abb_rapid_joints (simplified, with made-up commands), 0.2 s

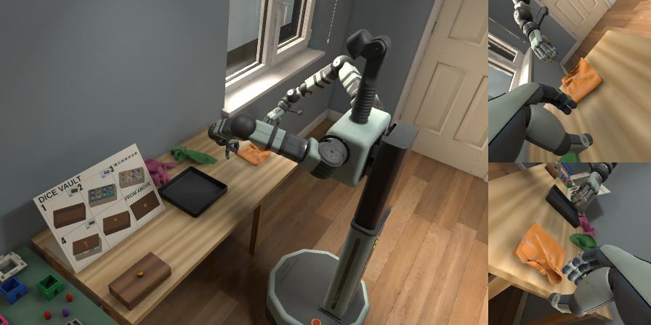R joints 116 40 14 89 -22 -31 -89, 520 -226 94, 5 19 -98, 35 92 19, 31, tips 13 17 104, 18 61 105, 3 61 105, -10 61 102. L joints 112 26 35 84 1 -37 -96, 533 96 120, 1 -7 -100, -5 100 -7, 40, tips 13 -13 104, 20 -65 105, 5 -66 105, -8 -34 55. Torso joints 734. Base. Camera -263 1276 1194, 41 -67 -62, -82 -57 8
T_ROB_R: MoveAbsJ [115.6,40.4,13.5,88.7,-21.6,-31.2,-89.0], v10, fine, tool0;
T_ROB_R: g_MoveTo 31.1;
T_ROB_R: Set_thumb [12.7,17.2,104.3];
T_ROB_R: Set_index [17.8,61.0,105.0];
T_ROB_R: Set_middle [3.1,60.8,105.1];
T_ROB_R: Set_ring [-10.1,61.3,101.8];
T_ROB_L: MoveAbsJ [111.8,26.4,35.2,84.3,1.4,-36.5,-96.2], v10, fine, tool0;
T_ROB_L: g_MoveTo 40.4;
T_ROB_L: Set_thumb [12.6,-12.8,104.3];
T_ROB_L: Set_index [19.8,-65.5,105.4];
T_ROB_L: Set_middle [5.4,-66.0,104.9];
T_ROB_L: Set_ring [-8.4,-33.8,55.5];
Set_torso [733.9];
Set_base [0.0,0.0,0.0];

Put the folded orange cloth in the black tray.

T_ROB_R: MoveAbsJ [115.4,40.4,13.5,88.7,-21.6,-31.2,-89.0], v10, fine, tool0;
T_ROB_R: g_MoveTo 31.0;
T_ROB_R: Set_thumb [13.0,17.0,104.1];
T_ROB_R: Set_index [17.8,60.9,105.0];
T_ROB_R: Set_middle [3.2,61.7,104.8];
T_ROB_L: MoveAbsJ [108.9,21.1,37.5,80.4,1.4,-37.5,-95.7], v200, fine, tool0;
T_ROB_L: g_MoveTo 40.5;
T_ROB_L: Set_thumb [12.7,-13.0,104.3];
T_ROB_L: Set_middle [5.4,-66.1,105.0];
T_ROB_L: Set_ring [-8.2,-33.8,55.7];
